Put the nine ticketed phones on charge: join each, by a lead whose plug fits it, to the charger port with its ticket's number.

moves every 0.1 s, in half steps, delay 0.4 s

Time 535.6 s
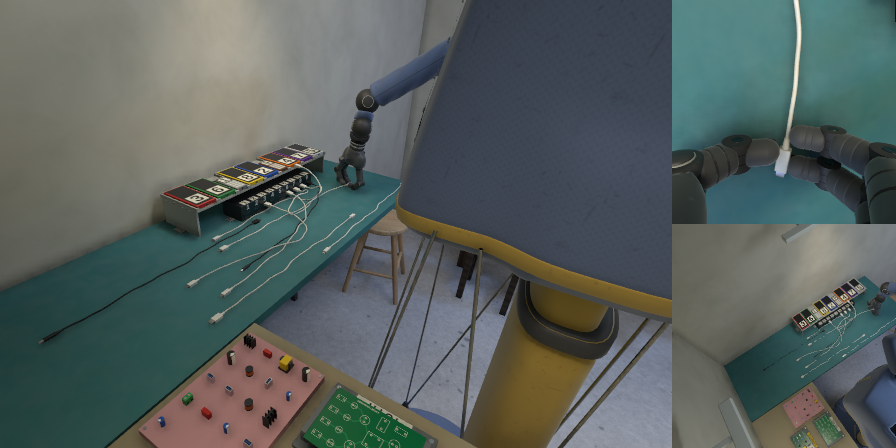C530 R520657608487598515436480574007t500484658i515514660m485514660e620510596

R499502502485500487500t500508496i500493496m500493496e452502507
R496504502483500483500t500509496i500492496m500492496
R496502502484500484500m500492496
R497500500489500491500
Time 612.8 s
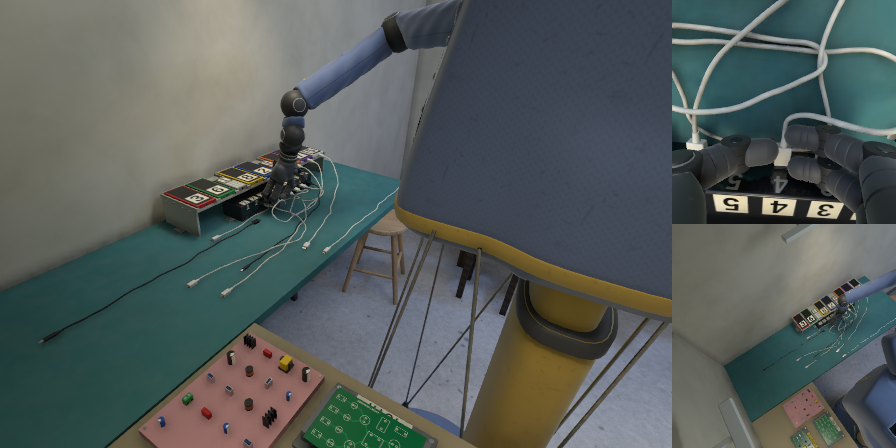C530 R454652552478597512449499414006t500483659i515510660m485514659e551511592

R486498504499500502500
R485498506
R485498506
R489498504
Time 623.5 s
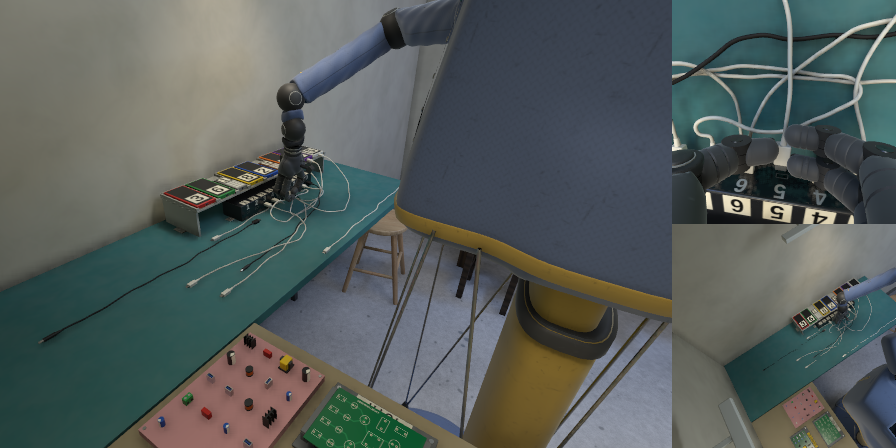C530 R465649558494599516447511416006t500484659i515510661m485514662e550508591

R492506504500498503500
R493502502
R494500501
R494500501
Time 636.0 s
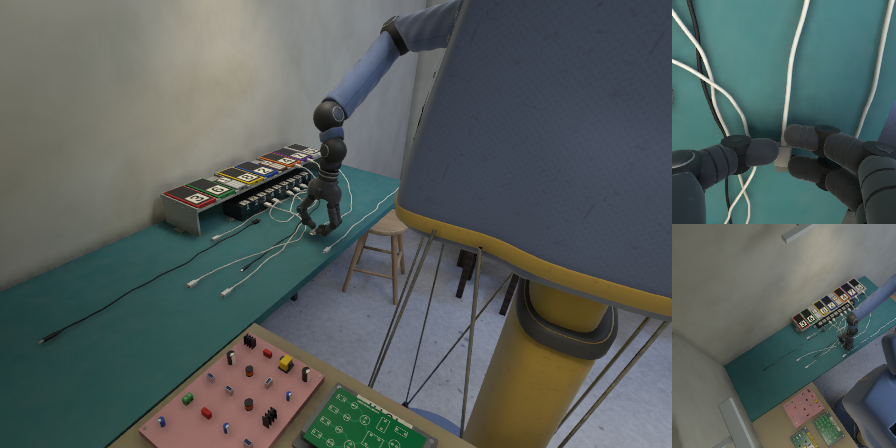C530 R490651505484599496587512451006t500484658i515509661m485515660e552512591

R486480548500554500500
R486486548500554500500
R485488550500556500500
R482490553500556500500e510494503
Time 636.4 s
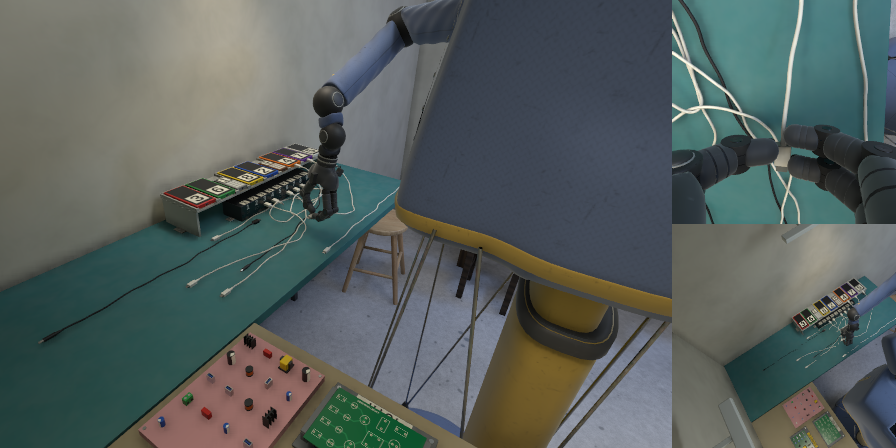C530 R489643514483599500564511424006t500483658i515509661m485514660e557506594

R481492554500554500500e504490501
R475494555500554500500e502494501
R470496558502554501500
R465502562502554501500
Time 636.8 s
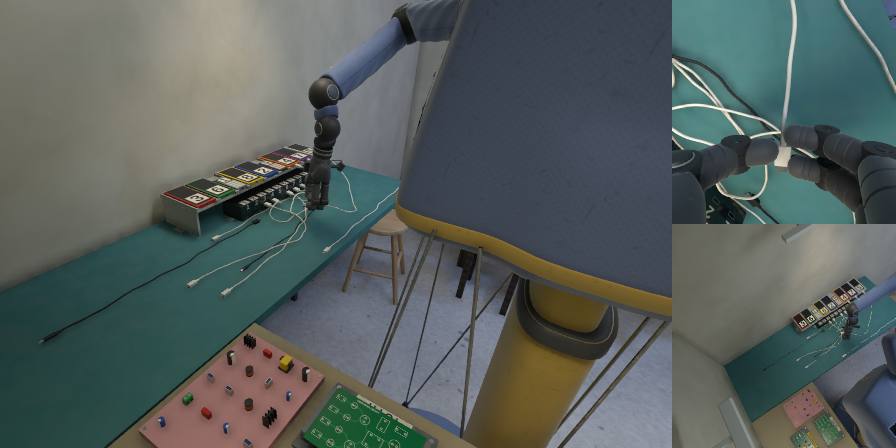C530 R485639526484599506527510404006t500483658i515509661m485514660e560505595

R459508565500552503500e490504497
R456516560500544503500
R455524554500536500500
R460528542500526500500
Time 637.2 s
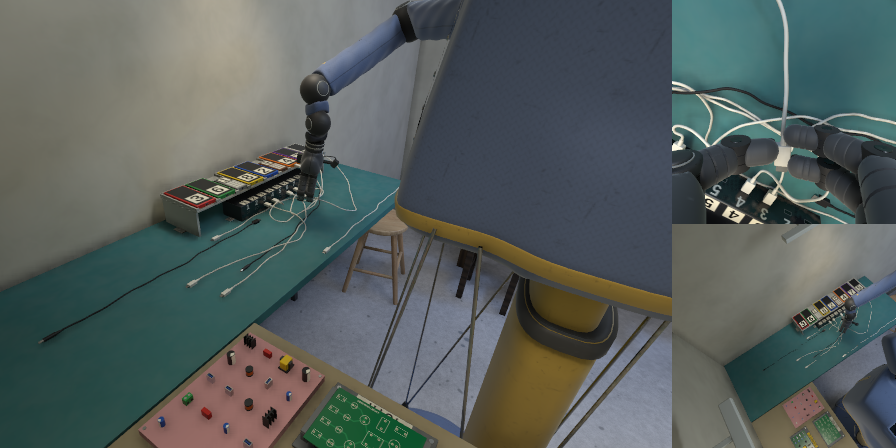C530 R479639541488599512480510403006t500483658i515509661m485514660e559504594

R466528529502516501500
R476522516502508501500
R485514509
R496506502502500501500
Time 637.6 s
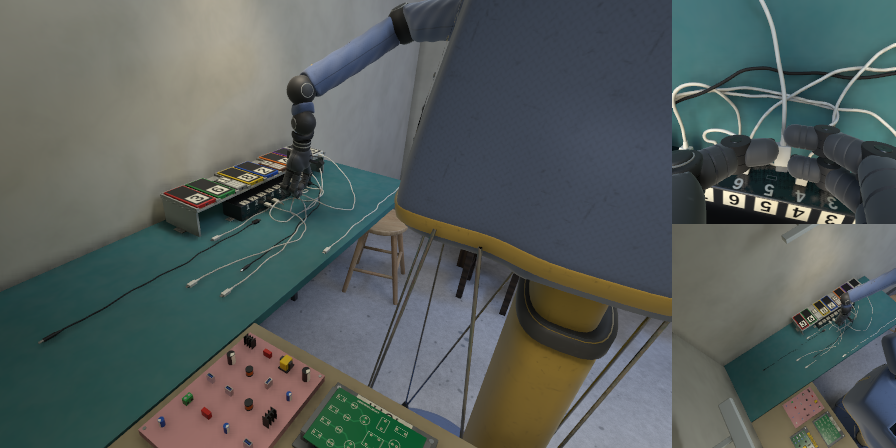C530 R469644554492599514450509414006t500483658i515509661m485514660e554507593

hold
hold
hold
R497498500
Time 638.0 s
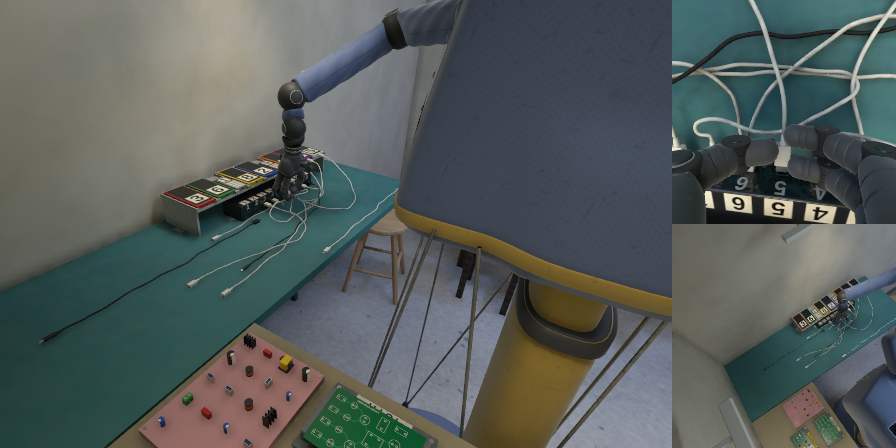C530 R464649559493599515445509417006t500483658i515509661m485514660e552509592

R493500502496498499500
R491504505493496499500
R489504507494496498500
R491502505e490500497
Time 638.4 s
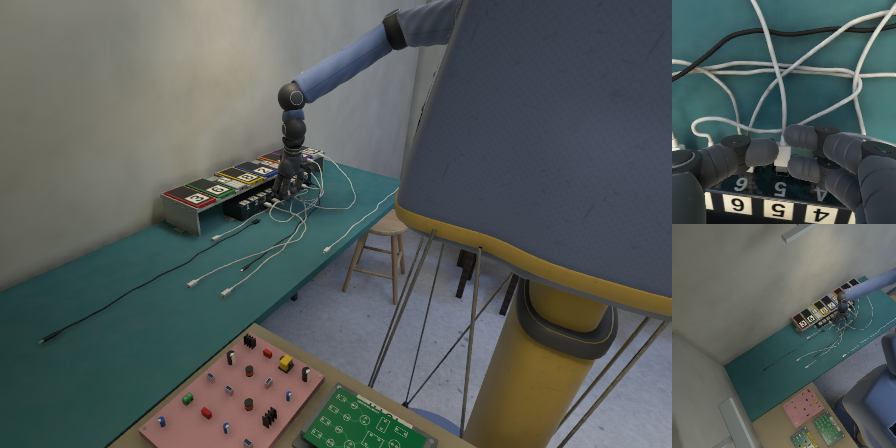C530 R464649559492599515445509417006t500483658i515509661m485514660e552509592

R492502501
R496502499
R498500499
R497498500
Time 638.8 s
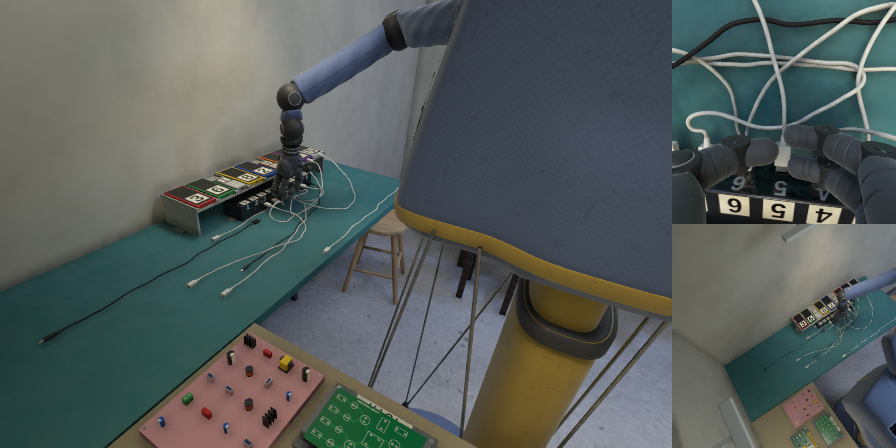C530 R462650560494599511447506415006t500483658i515509661m485514660e551510592

hold
R498498499
R497496500
hold
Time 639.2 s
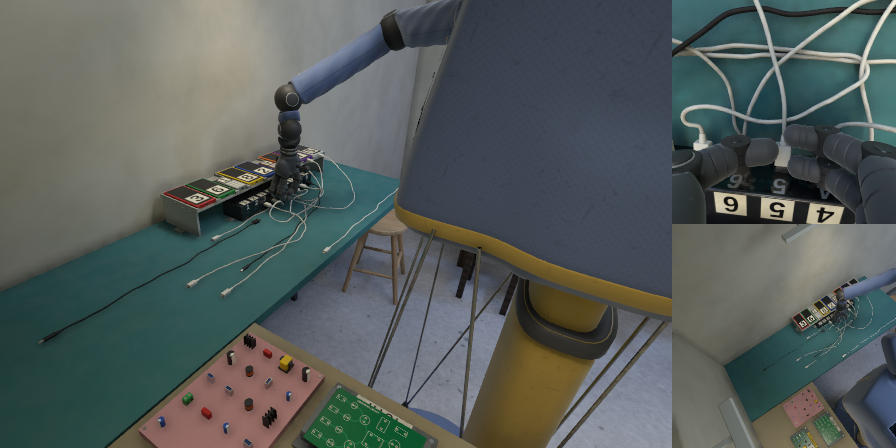C530 R461651561494599511447506415006t500483658i515509661m485514660e550510591

hold
hold
R498496499498500499500t500518490i500484490m500485492
R497496500t500519488i500483489m500483491
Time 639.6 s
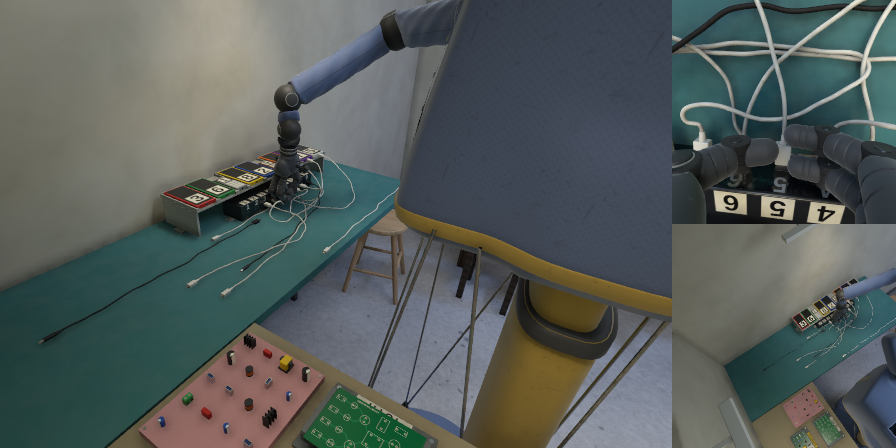C530 R461651561494599511447506415006t500484658i515509661m485514661e550510591

R494496501497500500500m500483490
R493496502496500502500t500520487i500482488m500482490
R493496502500500500500
R493496502505500497500
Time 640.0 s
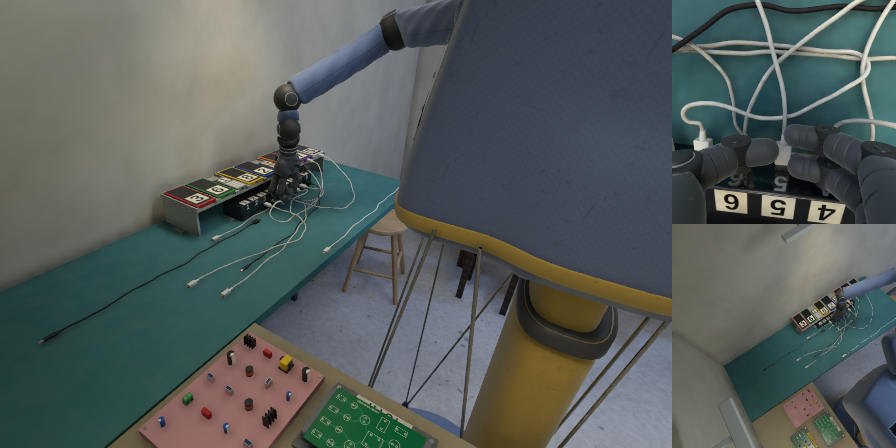C530 R461651561494599510447506415006t500484659i515509662m485515661e550510591

R490498502503500500500
R490498502499500502500
hold
R493498502499500502500
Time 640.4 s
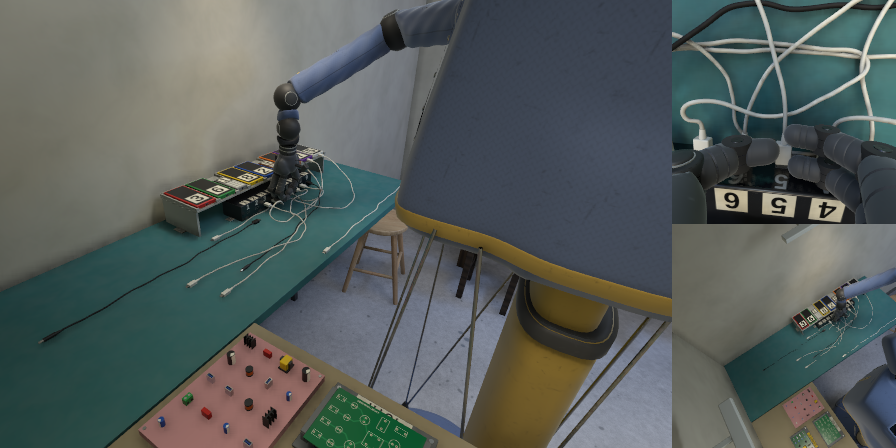C530 R460651561495599510447505415005t500484659i515509662m485515661e550510591

hold
hold
R492496504
hold
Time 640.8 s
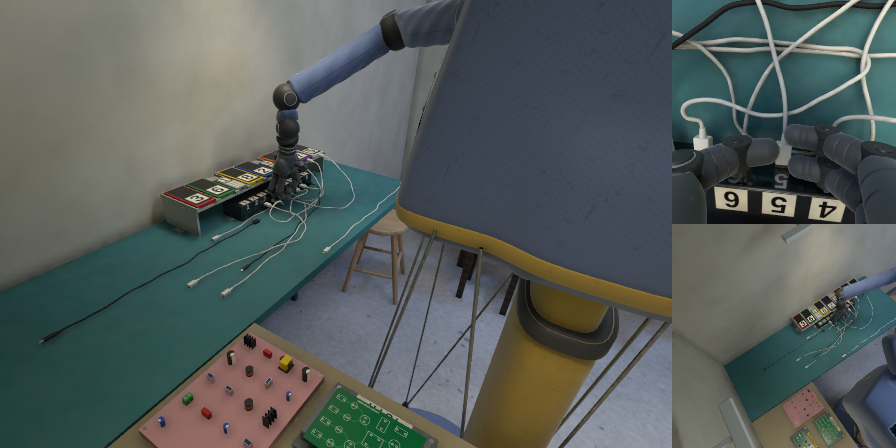C530 R460651561494599509447505415005t500484659i515509662m485515661e550510591

R490496502503502500500
hold
R490494502500500500500
hold
hold
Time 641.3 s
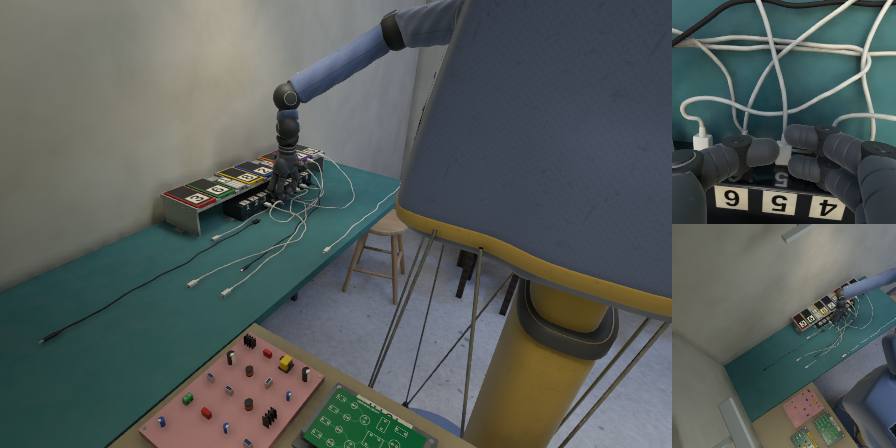C530 R459651562494599509447505415005t500484659i515509662m485515661e549510591

R497496500t500520487
R501496498t500514491i500488491m500488492
R503494497t500502498i500502496m500498497
Rt500493501i500511498m500506499
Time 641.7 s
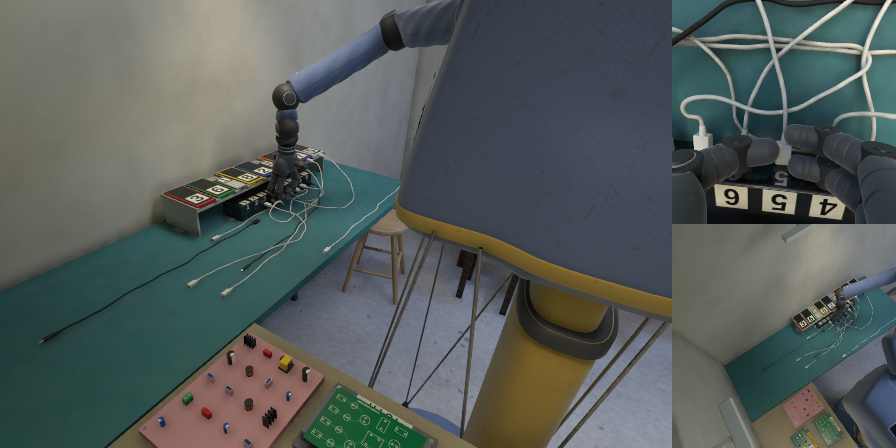C530 R459651562495599509447505415005t500484659i515509662m485515661e549510591

R502486494t500492501i500513498m500507499
R504476493501500498500t500492501m500508500
R505462488503500497500t500497499i500505500m500506500e487480497
R503452481504502495500m500501500
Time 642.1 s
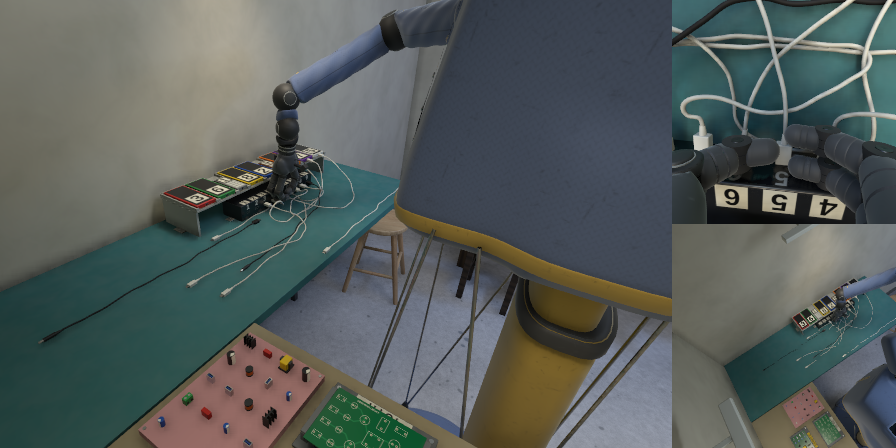C530 R459651562494599510447505415006t500484658i515511660m485515660e550510591

R497446466505502491500
R491446448505502488500
R476452431505502491500
R464462415505502491500t500500501i500500501e414488463
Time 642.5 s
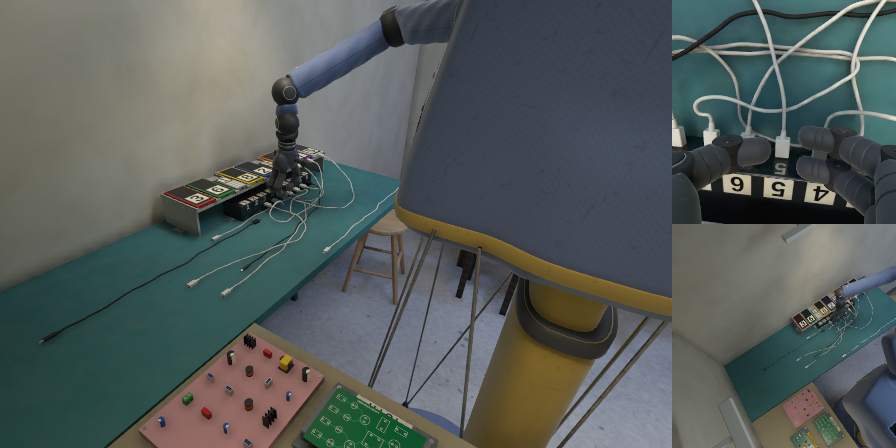C530 R460645560496599511447507415023t500477659i515522659m485523660e549507591

R455476403505502491500e396492450
R447490401504502493500e392502442
R443506406504502493500
R439514413504502493500e394518428
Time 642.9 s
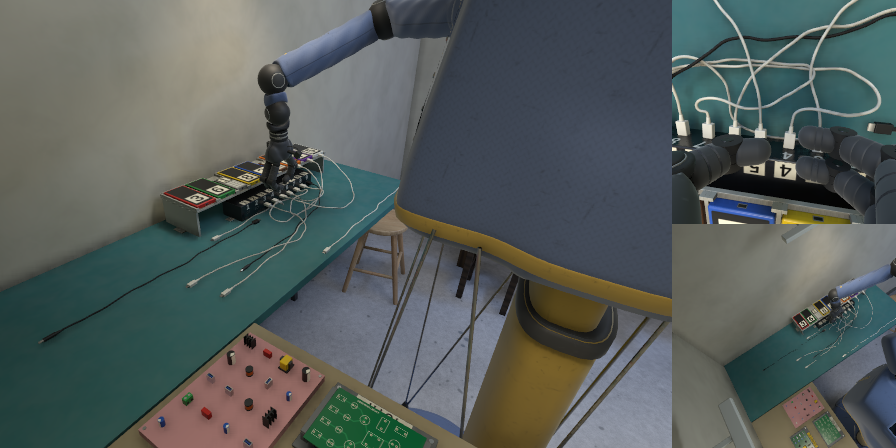C530 R457634548502599514446513416023t500477658i515522659m485522660e540502588

R447534425504500493500e398504423
R456544443504500495500e412492427
R468544463503500497500e436490442
R483544480e458512460
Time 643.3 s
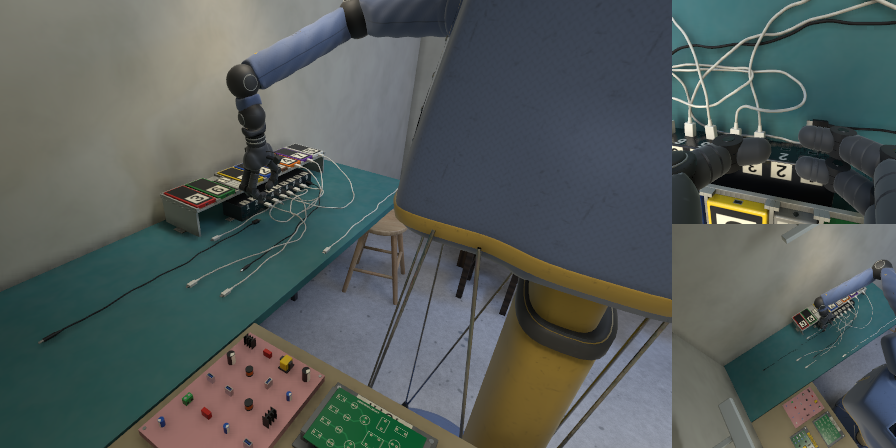C530 R443635526509598517446519418023t500477659i515522660m485522660e510503571

R491530492500500500500e484520482
R497520497e495520493
R500508497
hold
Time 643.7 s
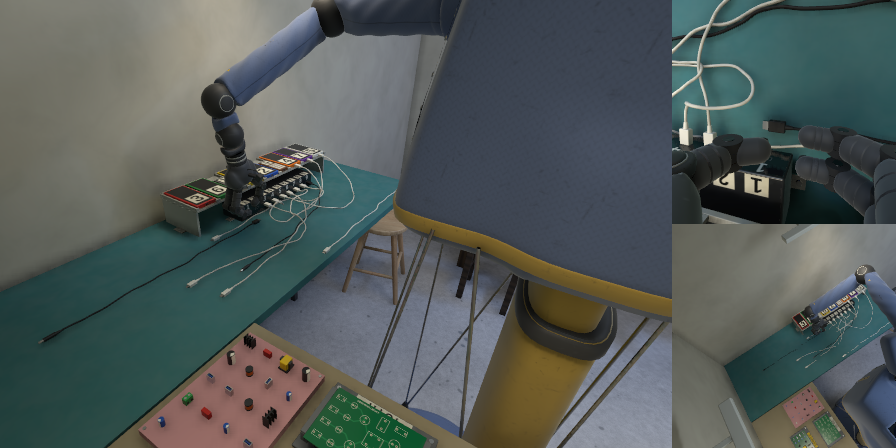C530 R436644517512597519447523418023t500477659i515522660m485522660e496501559

hold
hold
hold
hold
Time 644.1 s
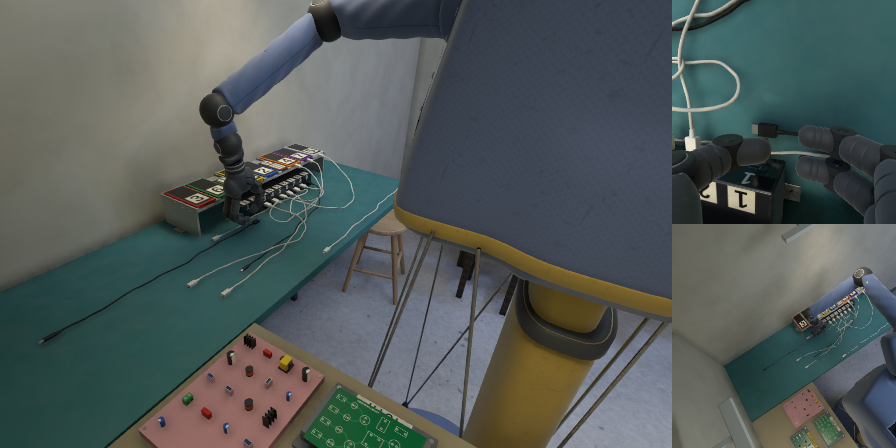C530 R435648517512597519447523418023t500477659i515522660m485522660e494504557

R501498498
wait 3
R506504499501500498500
R510510500503502497500
R512516505504502498500
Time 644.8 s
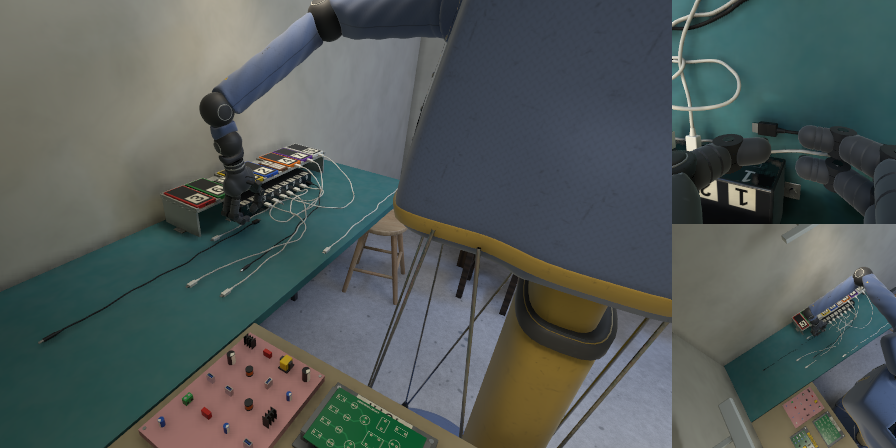C530 R435648517512597519447522418023t500477659i515522660m485522660e494504557

R511520506504500498500
R507520504
R504518501503500500500
R504514498
R503510497
